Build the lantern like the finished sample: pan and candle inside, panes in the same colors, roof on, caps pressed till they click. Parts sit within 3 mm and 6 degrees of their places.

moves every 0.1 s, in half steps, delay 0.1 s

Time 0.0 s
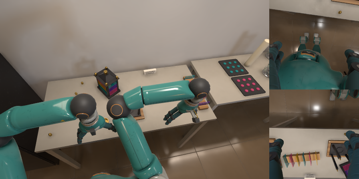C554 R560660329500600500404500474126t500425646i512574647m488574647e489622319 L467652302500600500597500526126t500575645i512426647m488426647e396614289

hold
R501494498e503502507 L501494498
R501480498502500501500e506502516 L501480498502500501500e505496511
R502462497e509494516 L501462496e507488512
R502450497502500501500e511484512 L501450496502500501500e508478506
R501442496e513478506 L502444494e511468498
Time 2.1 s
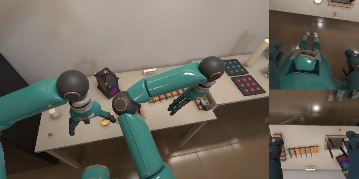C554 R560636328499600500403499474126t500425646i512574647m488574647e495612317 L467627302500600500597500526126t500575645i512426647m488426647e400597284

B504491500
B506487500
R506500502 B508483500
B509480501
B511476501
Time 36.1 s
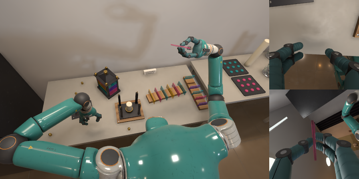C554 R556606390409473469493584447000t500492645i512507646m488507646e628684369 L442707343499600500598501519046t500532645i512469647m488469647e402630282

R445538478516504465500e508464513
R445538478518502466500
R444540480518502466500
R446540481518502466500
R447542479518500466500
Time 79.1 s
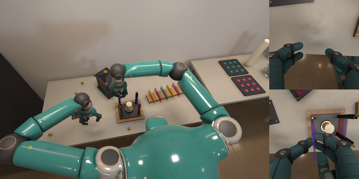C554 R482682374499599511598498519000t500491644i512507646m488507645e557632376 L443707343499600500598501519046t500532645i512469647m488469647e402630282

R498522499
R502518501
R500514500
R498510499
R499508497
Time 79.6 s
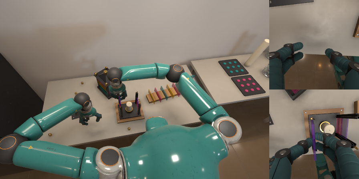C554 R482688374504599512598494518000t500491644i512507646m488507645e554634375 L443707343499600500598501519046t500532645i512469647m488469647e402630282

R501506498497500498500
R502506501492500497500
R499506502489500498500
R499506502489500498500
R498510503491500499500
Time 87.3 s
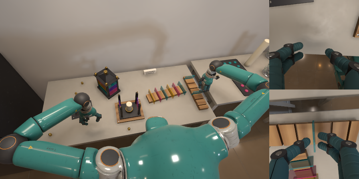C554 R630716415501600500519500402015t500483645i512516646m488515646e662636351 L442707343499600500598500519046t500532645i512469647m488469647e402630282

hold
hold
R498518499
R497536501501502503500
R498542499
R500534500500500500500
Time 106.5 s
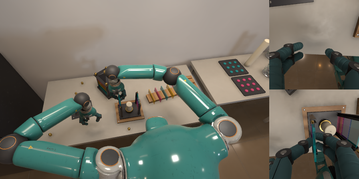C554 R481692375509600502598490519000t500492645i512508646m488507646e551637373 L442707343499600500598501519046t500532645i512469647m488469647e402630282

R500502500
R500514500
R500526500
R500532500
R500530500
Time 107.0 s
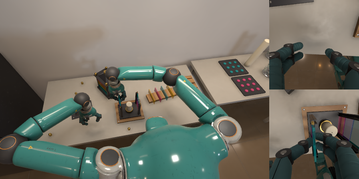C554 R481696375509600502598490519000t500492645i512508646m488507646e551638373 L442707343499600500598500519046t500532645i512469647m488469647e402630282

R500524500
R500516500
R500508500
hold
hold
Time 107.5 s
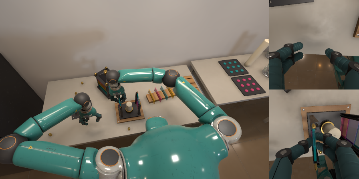C554 R481700376509600502598490519000t500491645i512508646m488508646e551641374 L442707343499600500598500519046t500532645i512469647m488469647e402630282

Rt500520489i500483491m500482491
Rt500507497i500494497m500494497
Rt500499500i500501500m500501500
Rt500498500i500502500m500502500
Rt500497500i500503500m500503500
Rt500497500i500503500m500503500
hold
Rt500498500i500502500m500503500
Rt500498500i500502500
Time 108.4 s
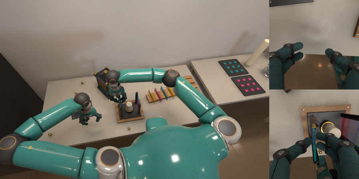C554 R481700376509600502598490519008t500487645i512512646m488512646e551641374 L442707343499600500598500519046t500532645i512469647m488469647e402630282

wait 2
Rt500499500
R500498500
R500484500
R500466500
R500448500
R500440500
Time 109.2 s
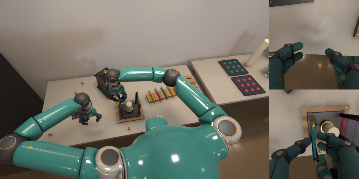C554 R481697376509600502598491519012t500485645i512514646m488514646e551639374 L442707343500600500598500519046t500532645i512469647m488469647e402630282

R500448500
R500464500
R499480502
hold
R500500500
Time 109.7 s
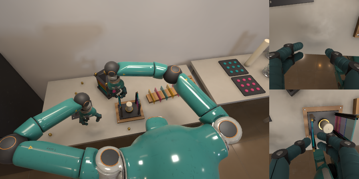C554 R481685376509600502598491519012t500485645i512514646m488514646e551633373 L442707343499600500598500519046t500532645i512469647m488469647e402630282

hold
hold
B499497500
B497491500
B495483500
B493477500
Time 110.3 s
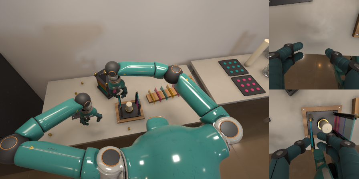C554 R483685375510600502598490519012t500485645i512514646m488514646e552633373 L444707343500600500598500519046t500532645i512469647m488469647e404630282

B491472500
B490469500
B490466501
B490465501
B490466500
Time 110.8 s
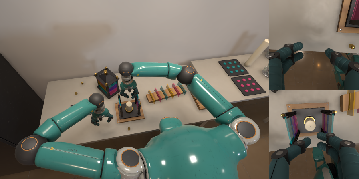C554 R500685375510600502598490519012t500485645i512514646m488514646e568633372 L462707342500600500598500519046t500532645i512469647m488469647e419630282

B490468500
B491472500
B493476500
B495482500
B496488501
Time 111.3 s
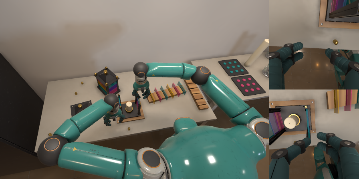C554 R517685375509600502598491519012t500485645i512514646m488514646e585633372 L478706342499600500598501519046t500532645i512469647m488469647e437630282

hold
hold
hold
hold
hold
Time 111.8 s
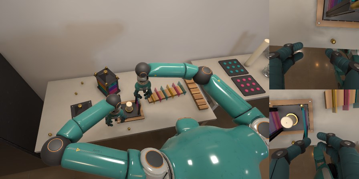C554 R518685375509600502598490520012t500485645i512514646m488514646e588633372 L480707342500600500598500519046t500532645i512469647m488469647e440630281

hold
hold
hold
hold
hold
R518506512t500499500i500502500m500502500 L521500504t500493500i500508500m500507500
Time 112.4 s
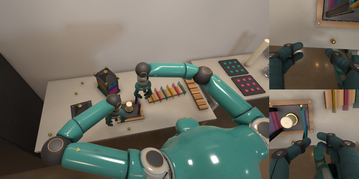C554 R519685375509600502598490520012t500485645i512514646m488514646e588633372 L480707342500600500598500519046t500532645i512469647m488469647e440630281

R537514527502498501500 L544502510500498500500t500488500i500513500m500512500
R558522543501496503500 L570502518502498501500t500488500i500513500m500512500
R573528553501496503500 L587500522502498501500t500495500i500501499m500504500
R580530560501496503500 L597500521502498501500t500492498i500507498m500506498
R584530561501496503500 L601502522503496499500t500497500i500504500m500503500e531518595
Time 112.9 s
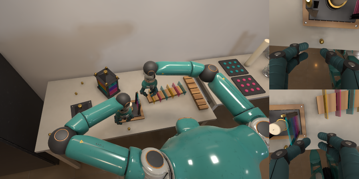C554 R530689383508600503597492522014t500484645i512516647m488516646e600636379 L493707345499600501598501520023t500521645i512480647m488480647e441633293

R584530561502496504500 L603504523t500493498i500506499m500506499e540516599
R584532561502496504500 L602504524500496500500t500484494i500513496m500513496
R583530563501496503500 L600502523500496500500t500499500i500502500m500501500
R582532561501496503500 L598502527503496499500t500493498i500507498m500506498
R583530560502496504500 L594502536t500509504i500494503m500495503
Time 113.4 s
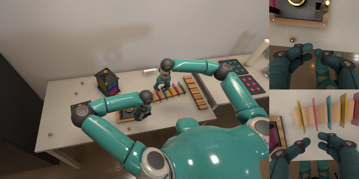C554 R553698399504600504597495525015t500484645i512516647m488516646e624641386 L521708350499600502597501524001t500508642i512490644m488490644e453639319

R584532561502496504500 L590502548503498499500i500495502m500496502
R583530563501496503500 L582504561502496501500e578506571
R582530561501496503500 L569504573502496501500t500503501e574502559
R582530561502496504500 L554502584503496499500
R583530560502496504500 L542502593
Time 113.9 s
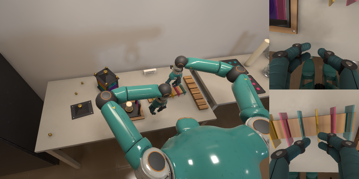C554 R575706416501600505596498529015t500484645i512516647m488516646e644645385 L544708364498600503596501527014t500516645i512485647m488485646e474642339

R581530559502496504500 L531502598503498499500
R573528556503496502500 L526502599503496499500
R558522543502496501500 L525502600504496501500
R539516528 L522502601
R519506515 L522500601503498499500
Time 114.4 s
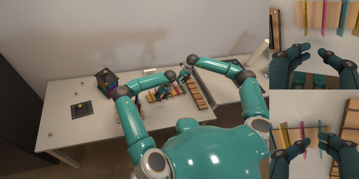C554 R595714430498600506594500533015t500484645i512516647m488516646e656648383 L553709390498600504595501530015t500517645i512485647m488485647e491644348

L521500598503496499500
R500500500 L520504590504496501500
L518508582
L513518559
L508528532503498499500
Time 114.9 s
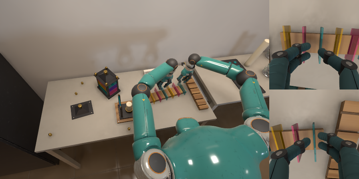C554 R598714432498600506594500533015t500484645i512516647m488516646e657649382 L559710415498600505595500532015t500517645i512485647m488485647e515646353

L501524513
hold
L499502502502500501500
hold
hold
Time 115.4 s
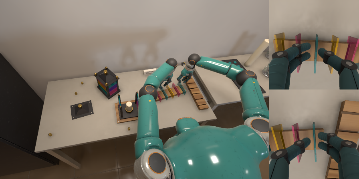C554 R597714432498600507594500533015t500484645i512516647m488516646e657649382 L560714419498600506594500533015t500517645i512485647m488485647e521649353

L503508499
L508520498
L511530498
L504536501
L501534503
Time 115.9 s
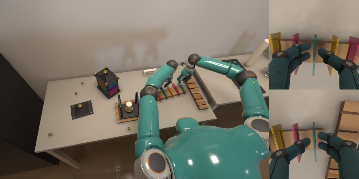C554 R597714432498600506594500533015t500484645i512516647m488516646e657649382 L562718419498600506594500533015t500517645i512485647m488485647e523651353

L499530502
L500518500
L500508500
hold
L500500500
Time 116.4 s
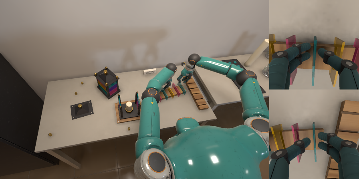C554 R597714432498600506594500533015t500484645i512516647m488516646e657649382 L562724419498600506594500533015t500517645i512485647m488485647e525654352

Lt500499500i500502500m500501500
Lt500495500i500505500m500505500
hold
Lt500495500i500505500m500505500
Lt500495500i500505500m500505500
Lt500495500i500505500m500505500
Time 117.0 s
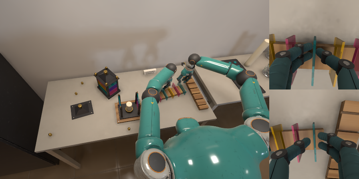C554 R598714432498600506594500533015t500484645i512516647m488516646e657649382 L562725419498600506594500533005t500511645i512490647m488490647e525654352

Lt500501500i500503500m500505500
Lt500492496i500507497m500506497
Lt500481489i500515492m500514492
Lt500471482i500521488m500520488
Lt500471482i500521488m500521488
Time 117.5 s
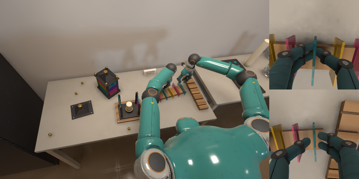C554 R597715432498600506594500533015t500484645i512516647m488516646e657649382 L562725419498600506594500533000t500510645i512493646m488493646e525654352

Lt500472483
hold
L502498501
hold
L500484500501502498500
L497466498501504498500
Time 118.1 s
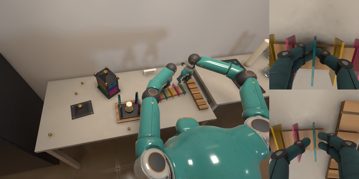C554 R597714432498600506594500533015t500484645i512516647m488516646e657649382 L562724419497600506594500533000t500509644i512493646m488493646e525654352

L481460499500512500500
L461468501500524500500
L447472501501534498500
L442472500503536499500
L443472498503536499500
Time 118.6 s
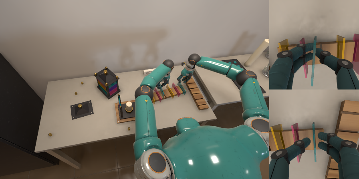C554 R598714432498600506594500533015t500484645i512516647m488516646e657649382 L555716419500600508599499517000t500509644i512493646m488493646e514649353

L443472498501538498500
L443472498500538500500
L445472500500536500500t500474484i500523488
L445472500501536498500
L443472498501538498500
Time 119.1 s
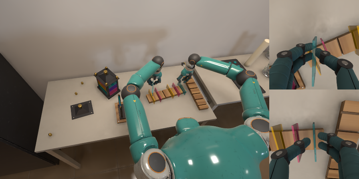C554 R597714432498600506594500533015t500484645i512516647m488516646e657649382 L540708419503599510598499483000t500508644i512492646m488493646e498645350

L445472492500538500500
L448470487500536500500
L454472482501536498500
L456472476501536498500
L461472469501538498500
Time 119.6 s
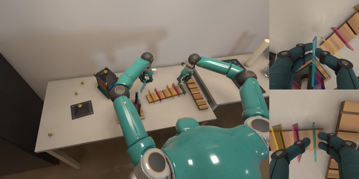C554 R598714432498600506594500533015t500484645i512516647m488516646e657649382 L526700417507599509587498450000t500508644i512492646m488493646e486641346

L463470466501538498500
L464472460501536498500
L467472456501536498500
L468472455500536500500
L469472453500536500500
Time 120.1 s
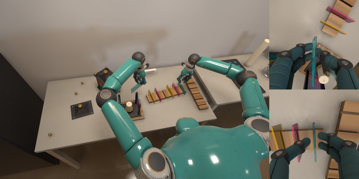C554 R598714432498600506594500533015t500484645i512516647m488516646e657649382 L515692407512599508565499424000t500508644i512492646m488493646e472638337

L468472455501538498500
L468472455501538498500
L468472455501536498500
L469474456501534498500
L476478465500528500500
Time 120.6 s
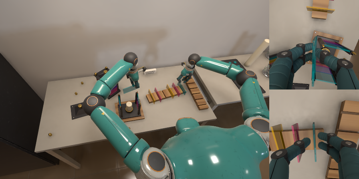C554 R597714432498600506594500533015t500484645i512516647m488516646e657649382 L507685395515599506535500406000t500508644i512492646m488493646e460635327

L483484475500520500500
L492490487500512500500
hold
hold
R501512503 L500506500506500502500i500524487
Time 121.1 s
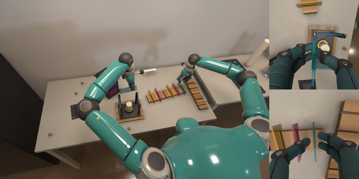C554 R598714432498600506594500533015t500484645i512516647m488516646e657649382 L502681389516599504519501402000t500508644i512492646m488493646e456634322

R502524504 L501510498512502503500
R502534501 L499514497517504504500
R501532503502500501500 L499514497517504504500
R501530503 L501516498511502502500
R501526503 L500518500
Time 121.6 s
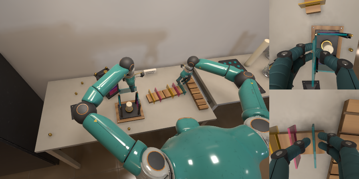C554 R598721433498600507594500533015t500484645i512516647m488516646e657652382 L503684389513598514516512402000t500508644i512492646m488493646e453635319

L499520502
R498504499 L500516500
L500510500
L498506499
L498508499501500503500
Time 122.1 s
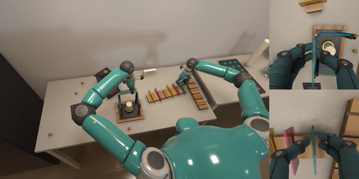C554 R598724433498600507594500533015t500484645i512516647m488516646e656653382 L502688389513598516516514402000t500508644i512492646m488493646e453637318

L498508499499500504500
L500508500498500506500
L502508501499500509500
L502512501499500509500
L503512502498500506500
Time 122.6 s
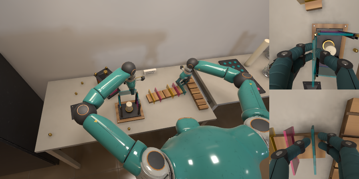C554 R598724433498600507594500533015t500484645i512516647m488516646e656653382 L503690389509598515516514402000t500508644i512492646m488493646e454637319

L502508501
hold
L500500500
hold
Rt500504500i500496500m500496500 L500502500
Ri500495500m500495500 L501510503494500498500
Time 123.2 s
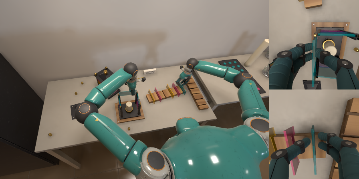C554 R598724433498600507594500533015t500484645i512516647m488516646e656653382 L503692389506599515515514402000t500508644i512492646m488493646e455638320

R499500502t500504500i500495500 L501520503487500498500
R499500502t500504500i500495500m500495500 L501530503481500497500
Rt500504500i500495500m500495500 L499534504479500496500
R500498500t500504500i500495500m500495500 L498536503477500494500
R500494500t500501500i500499500m500499500 L498536503476500496500
